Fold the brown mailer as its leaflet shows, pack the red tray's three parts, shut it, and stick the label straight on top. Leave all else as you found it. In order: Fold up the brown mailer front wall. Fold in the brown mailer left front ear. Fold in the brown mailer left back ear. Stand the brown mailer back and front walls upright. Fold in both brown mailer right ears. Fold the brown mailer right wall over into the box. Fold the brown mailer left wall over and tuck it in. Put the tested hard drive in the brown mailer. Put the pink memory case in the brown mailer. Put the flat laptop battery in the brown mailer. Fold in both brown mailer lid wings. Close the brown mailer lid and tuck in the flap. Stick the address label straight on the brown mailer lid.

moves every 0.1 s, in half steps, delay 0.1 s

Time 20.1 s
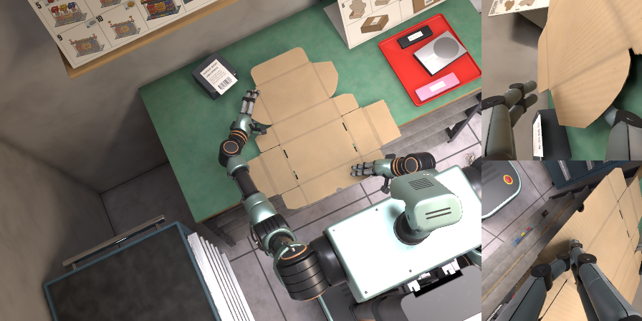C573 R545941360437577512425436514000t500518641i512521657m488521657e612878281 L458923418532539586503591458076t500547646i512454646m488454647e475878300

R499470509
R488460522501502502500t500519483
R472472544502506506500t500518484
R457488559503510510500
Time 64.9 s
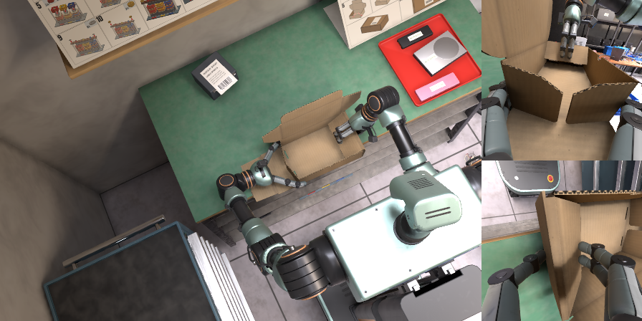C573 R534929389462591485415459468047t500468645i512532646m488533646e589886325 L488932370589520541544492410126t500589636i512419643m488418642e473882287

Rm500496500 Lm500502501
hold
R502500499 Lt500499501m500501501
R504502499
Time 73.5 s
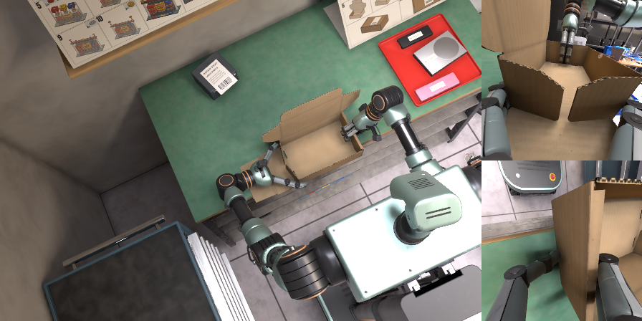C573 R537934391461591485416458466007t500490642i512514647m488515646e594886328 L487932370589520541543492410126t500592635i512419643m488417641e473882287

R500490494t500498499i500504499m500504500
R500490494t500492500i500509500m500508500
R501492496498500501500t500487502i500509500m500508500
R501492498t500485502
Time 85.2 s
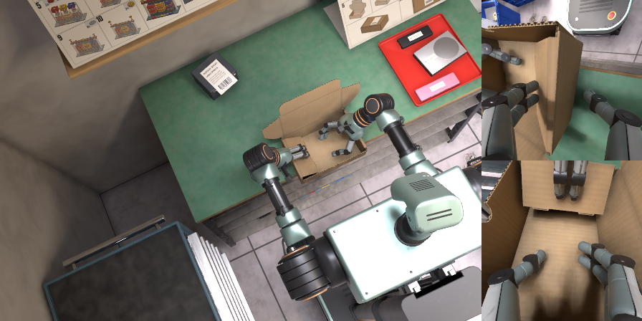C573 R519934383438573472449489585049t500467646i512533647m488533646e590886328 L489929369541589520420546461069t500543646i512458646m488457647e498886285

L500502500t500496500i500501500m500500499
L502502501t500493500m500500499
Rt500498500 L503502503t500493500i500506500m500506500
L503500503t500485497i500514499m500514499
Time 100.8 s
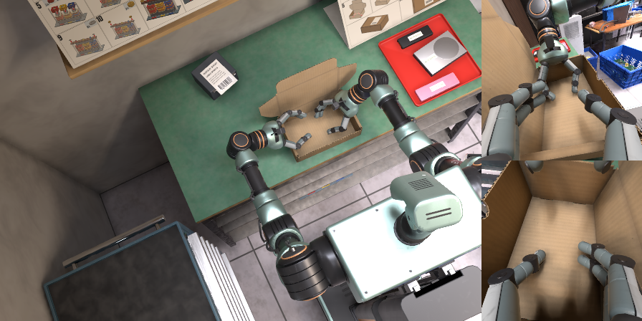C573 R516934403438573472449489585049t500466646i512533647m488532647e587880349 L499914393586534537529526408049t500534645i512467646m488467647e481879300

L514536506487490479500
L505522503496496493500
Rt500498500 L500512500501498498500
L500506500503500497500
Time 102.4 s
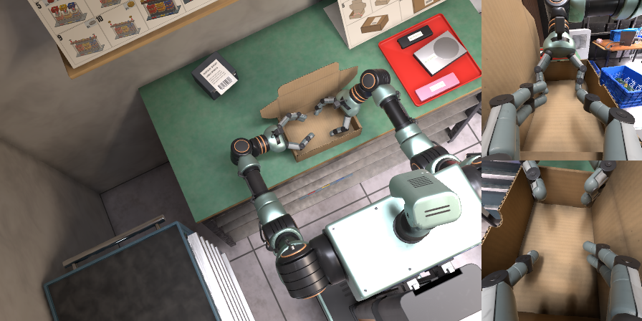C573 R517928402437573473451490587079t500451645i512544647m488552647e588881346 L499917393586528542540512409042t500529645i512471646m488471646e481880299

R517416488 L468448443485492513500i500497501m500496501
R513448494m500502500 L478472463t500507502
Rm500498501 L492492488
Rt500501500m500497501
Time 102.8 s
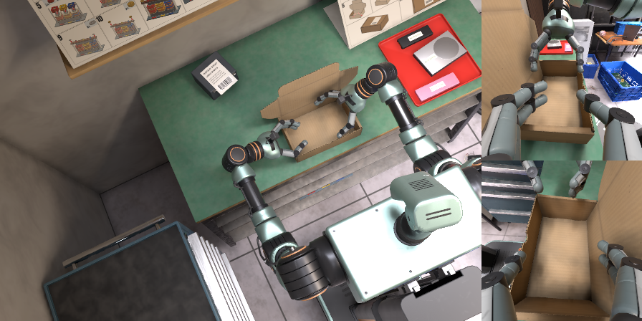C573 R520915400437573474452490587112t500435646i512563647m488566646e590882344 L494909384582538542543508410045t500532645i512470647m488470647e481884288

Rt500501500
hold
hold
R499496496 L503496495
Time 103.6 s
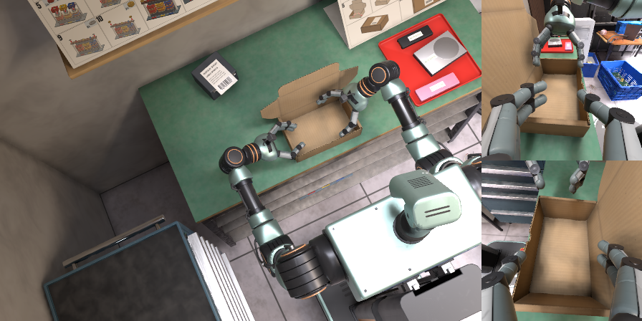C573 R523912400437573473451490587110t500436646i512563647m488563647e591882344 L490907381580541543545506411046t500532645i512470647m488469647e479884285

R603484515499506490500 L429478440486486515500
R611498523498508488500 L428478442486486515500
R613500526496508487500 L429480444484488515500
R612500524496510487500 L429480444484490515500
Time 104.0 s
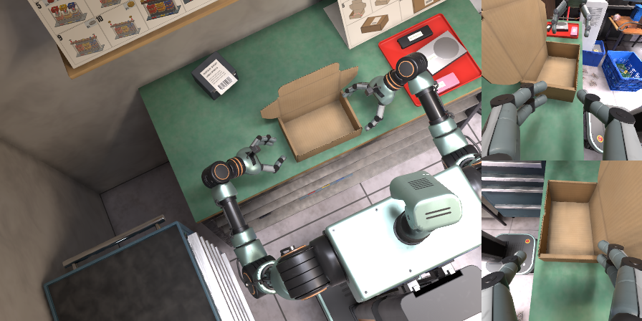C573 R545909404441577476455494589110t500436646i512563647m488563647e609882347 L474903369569555546554503416046t500532645i512470647m488469647e467882271

R610498525498510486500 L434480447485492513500
R609500523498510488500 L460488466
R609498523500508487500 L486494488497500503500
R612500524500510485500
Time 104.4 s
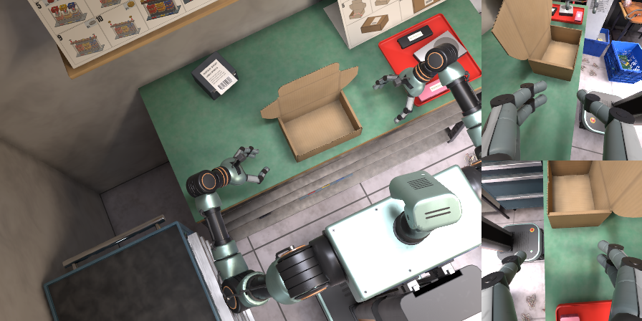C573 R568909409447582479462500592110t500436646i512563647m488563647e631876351 L463901360563564544557500418046t500532645i512470647m488469647e454875261

R614500526500510485500 L502498501500500500500
R609500523500510487500
R609498523502510487500
R609498521502510485500
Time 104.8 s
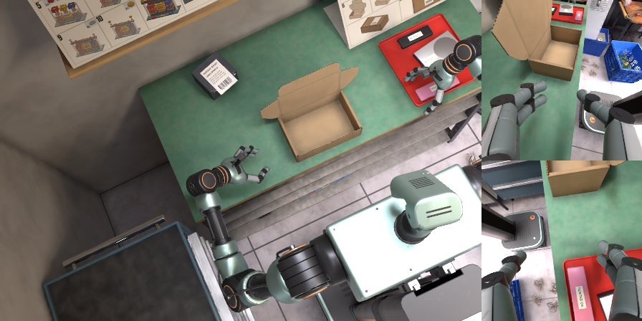C573 R592909415455587482469503595110t500436646i512563647m488563647e649864352 L463900361563564544557500418046t500532645i512470647m488469647e454875261

R609498521502510485500
R609498523504510486500
R612498524506510486500
R609498521506510486500
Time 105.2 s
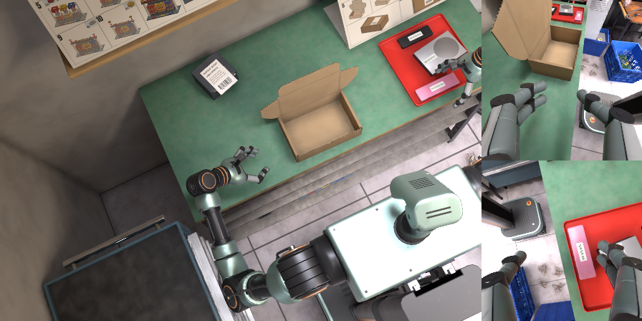C573 R616909420463592487476504597110t500436646i512563647m488563647e663850353 L463900360563564544557500418046t500532645i512470647m488469647e454875261

R607498522506510486500
R607498522505510484500
R607502522505508484500
R600514520506506486500
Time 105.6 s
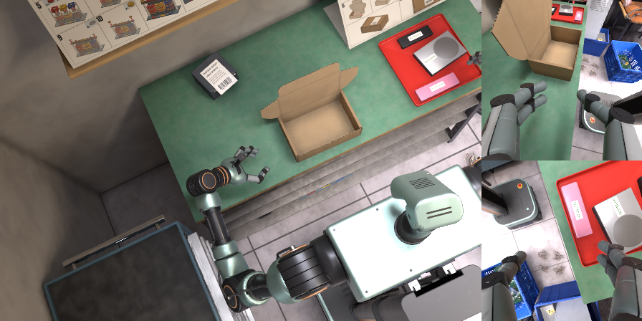C573 R639909426472596493484502599110t500436646i512563647m488563647e670838353 L463900360563564544557500418046t500532645i512470647m488469647e454875261

R587524517507506488500
R550518508504504493500
hold
hold
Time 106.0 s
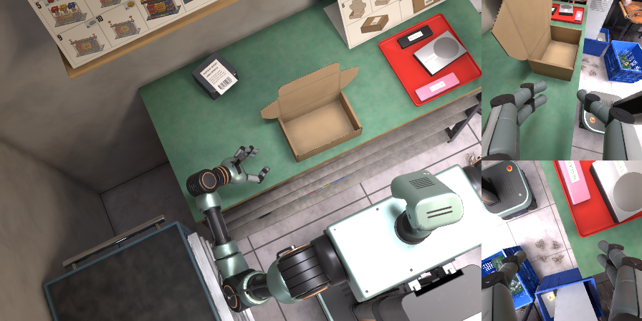C573 R654913429479598497487500599110t500436646i512563647m488563647e670837353 L463900361563564544557500418046t500532645i512470647m488469647e454875262

hold
hold
hold
L499498496
R497496497 L498498494
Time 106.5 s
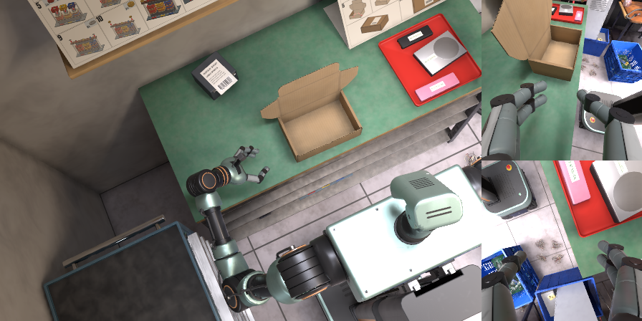C573 R654913429479598497487500599110t500436646i512563647m488563647e670836353 L463900361563564544557500418046t500532645i512470647m488469647e454875262

hold
hold
hold
B500500501
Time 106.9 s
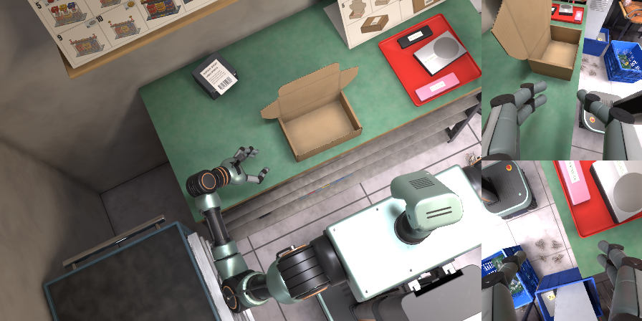C573 R654913429479598497487500599110t500436646i512563647m488563647e670836353 L463900360563564544557500418046t500532645i512470647m488469647e454875261

B498496508
B493488522
R501498498 B489480538
B485472551
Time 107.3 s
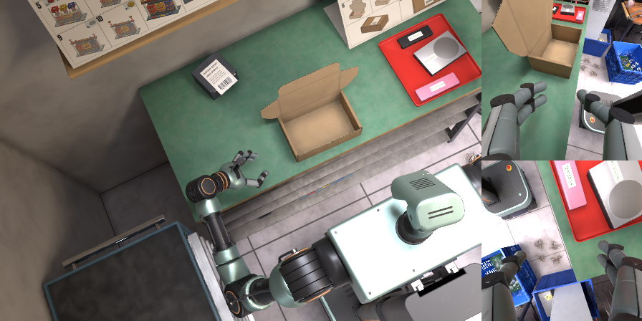C573 R650913433480598496483500599110t500436646i512563647m488563647e671836356 L462901356561564546561500420046t500532645i512470647m488469647e457875258

B482466562
B480462570
L502498499 B480461573
B481462572
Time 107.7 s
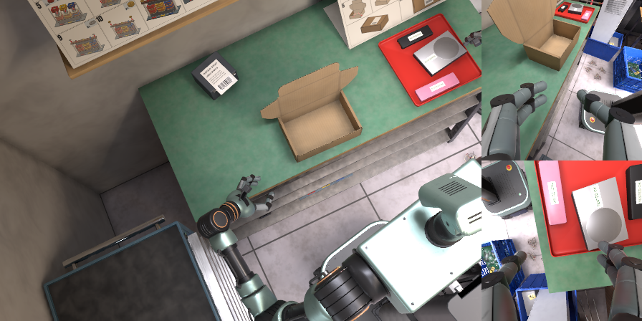C573 R637913447480598493465500594110t500436646i512563647m488563647e670836374 L466900336551564557574500433046t500532645i512470647m488469647e477875240

B482464567
B484469559
B487475548
B491484532
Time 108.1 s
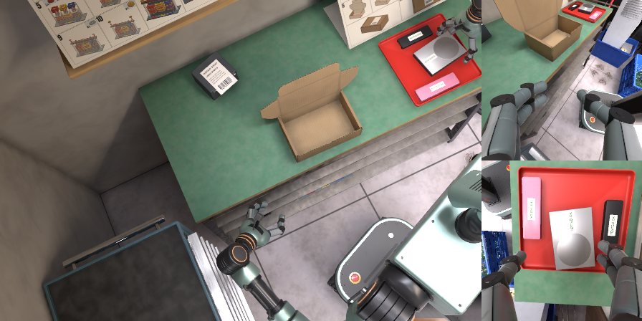C573 R620913459482598489448500585110t500436646i512563647m488563647e666837395 L473900318540564565586500448046t500532645i512470647m488469647e503875225

B495492516
hold
hold
hold
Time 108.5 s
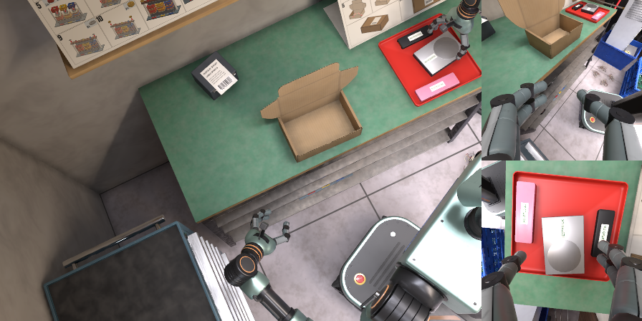C573 R615913461483598488444500583110t500436646i512563647m488563647e664837401 L475900314537564567588500452046t500532645i512470647m488469647e511875221

hold
hold
hold
hold
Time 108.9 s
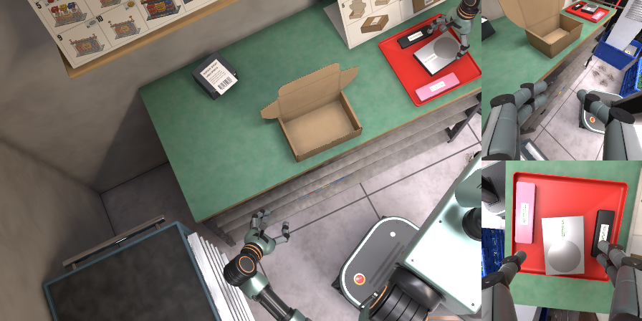C573 R615913461482598488444500583110t500436646i512563647m488563647e664836400 L475900314537564567588500452046t500532645i512470647m488469647e511875221

hold
R500520500
R501544504
R499556504
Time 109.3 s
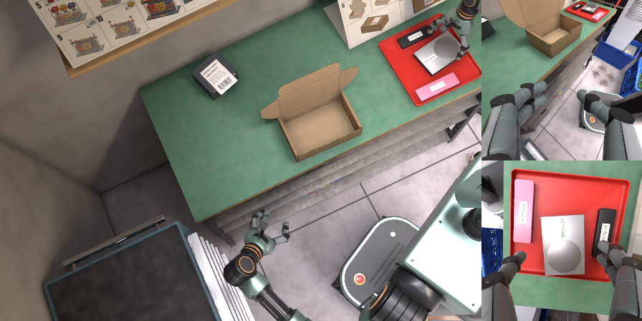C573 R615916461482598488444500583110t500436646i512563647m488563647e663838400 L475900314537564567588500452046t500532645i512470647m488469647e511875222

R499552504
R501554502
R500552500
R499540498
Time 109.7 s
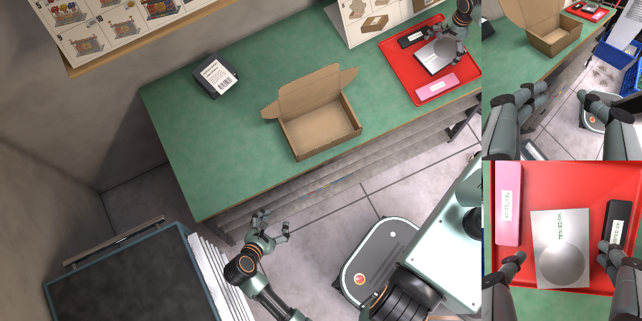C573 R615928462482598488444500583110t500436646i512563647m488563647e656849398 L475900314537564567588500452046t500532645i512470647m488469647e511875222

R501524496
R501510498
hold
hold
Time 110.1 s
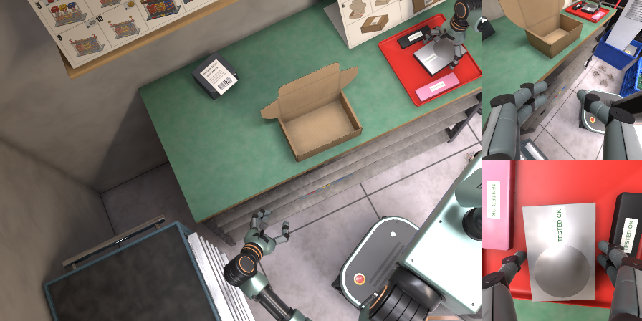C573 R615934462482598488444500583110t500436646i512563647m488563647e652853397 L475900314537564567588500452046t500532645i512470647m488469647e511875221

hold
R501498498t500504500i500496500m500495500
R503500497
Rt500504500i500496500m500495500
Rt500503500i500496500m500495500
Ri500496500m500495500
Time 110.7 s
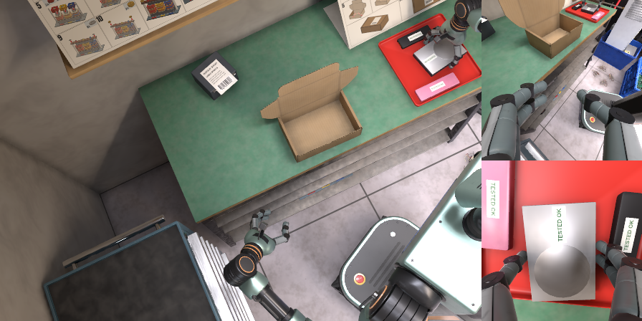C573 R615934462482598488444500583101t500440646i512558647m488559646e652853397 L475900314537564567588500452046t500532645i512470647m488469647e511875221

R500500500t500498500i500496500m500494500
Rt500499500i500499500m500499500
R501500498t500508501i500496501m500495501
Rt500517501i500491501m500490501
Rt500521501i500487501m500485501
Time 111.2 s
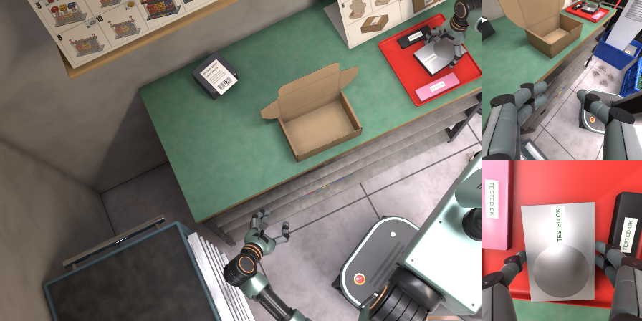C573 R615934463482598489444500583100t500440646i512556647m488557646e652853397 L475900314537564567588500452046t500532645i512470647m488469647e511875221

Ri500486501
Rt500520500i500484500m500482501
hold
hold
Rm500483501
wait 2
R502452499502504499500
R501406498
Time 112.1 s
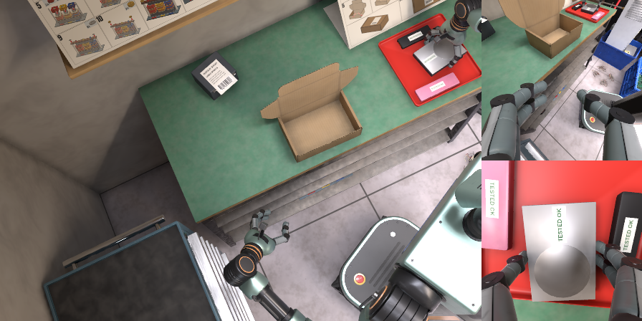C573 R615934462482598489444499583096t500443646i512556647m488556646e652853397 L475900314537564567588500452046t500532645i512470647m488469647e511875222

R493384492
R480388477498498501500
R452418454493498498500
R430456434489498497500
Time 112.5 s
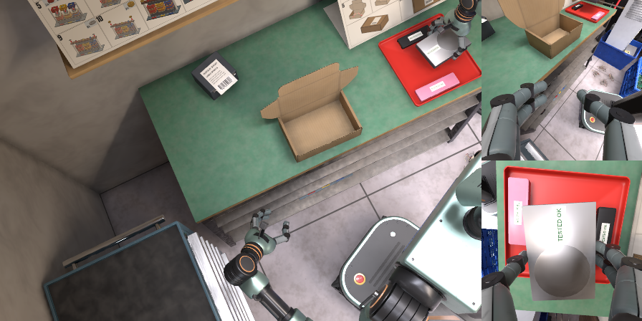C573 R614914461483598490446499584096t500442646i512556647m488556646e664838400 L475900314537564567588500452046t500532645i512470647m488469647e511875221

R416482423489498497500
R418490424493498496500
R420492422495500497500
R419492418496500499500
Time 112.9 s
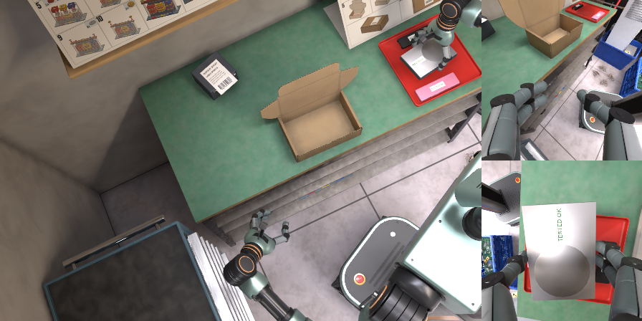C573 R598909446486597483444506583096t500442646i512556647m488556646e661842399 L475900314537564567588500452046t500532645i512470647m488469647e511875221

R419492420498500499500
R417494421
R420494424500502500500
R415494421
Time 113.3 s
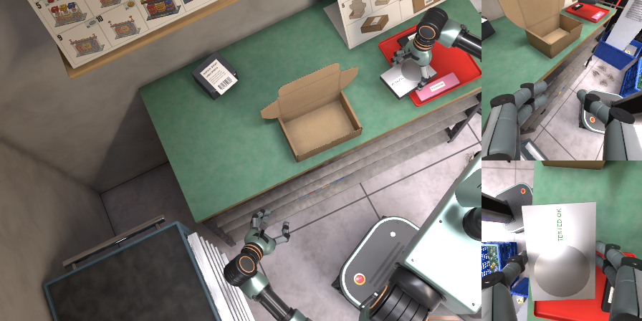C573 R580909430487597481445509583096t500442646i512556647m488556646e652857394 L475900314537564567588500452046t500532645i512470647m488469647e511875221

R415494426500504500500
R412494431502504501500
R404496439505506503500
R399496449506506505500
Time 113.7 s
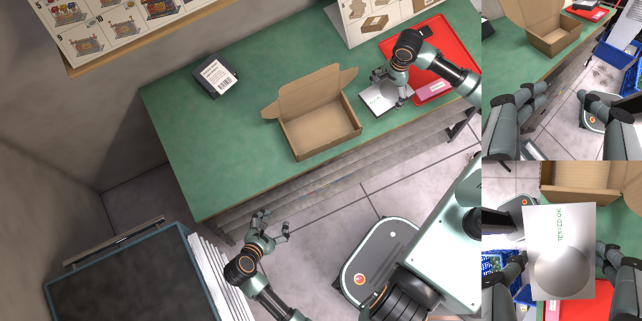C573 R562909415486597482447508584096t500442646i512556647m488556646e634873383 L475900314537564567588500452046t500532645i512470647m488469647e511875221

R397498458506508505500
R396498461505508503500
R398498460504510501500
R395498459504510501500
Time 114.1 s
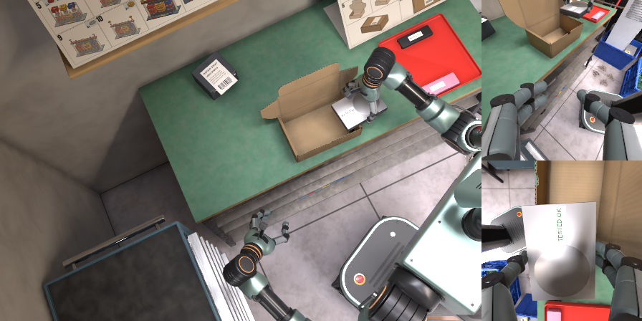C573 R540909406483598487452504588096t500442646i512556647m488556646e609881368 L475900314537564567588500452046t500532645i512470647m488469647e511875221

R399498462504512501500
R403498465503512503500
R441496476503508503500
hold
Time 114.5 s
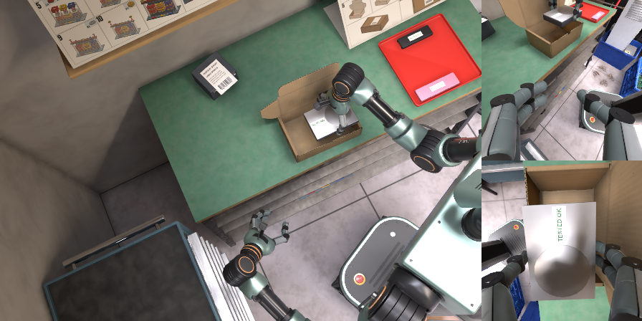C573 R518910398482598490459501591096t500442646i512556647m488556646e587879356 L474901314537564567588500452046t500532645i512470647m488469647e511875221

hold
R507496502
R502500501
R499524509
